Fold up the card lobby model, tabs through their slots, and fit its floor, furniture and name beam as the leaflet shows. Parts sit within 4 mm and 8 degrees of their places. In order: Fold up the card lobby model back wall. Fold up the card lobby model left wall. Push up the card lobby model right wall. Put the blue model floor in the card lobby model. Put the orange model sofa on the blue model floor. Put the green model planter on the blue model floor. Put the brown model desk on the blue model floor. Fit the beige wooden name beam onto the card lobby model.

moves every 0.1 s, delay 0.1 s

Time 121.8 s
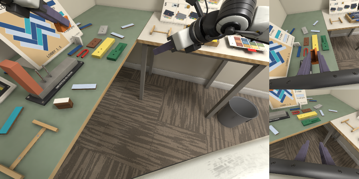C551 R525574364458569559581500558040e622537291 L432551374519571568596500473025e387526267

R499500500 B480499560
B478499566
L499500499 B477499571
B476498574
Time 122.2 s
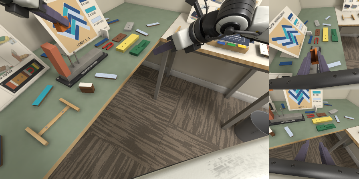C551 R525574364458569559581500558040e622537290 L432551374519571568596500473025e387526269

R499499500 B475498577
B474498579
L500500500500499500500 B473498581
L500500500 B473498581
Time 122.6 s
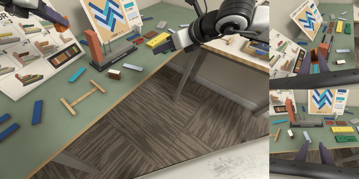C551 R525574364458569559581500558040e622537290 L432551373519571568596500473025e387526269

B473498580
B474498579
B475498577
B476498573
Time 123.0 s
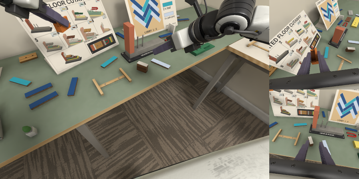C551 R525574364458569559581500558040e622537291 L432551374519571568596500474025e387526269

B477499568
R501500500 B479499564
L501500500 B481499559
B483499552
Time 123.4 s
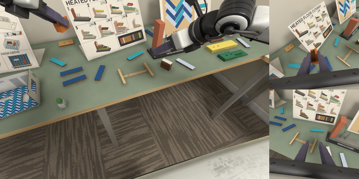C551 R525574364458569559582500558040e622537291 L432551374519571568596500474025e387526268

R501501500 B485499545
B487499538
R501500500 L501500501 B490500530
B493500522
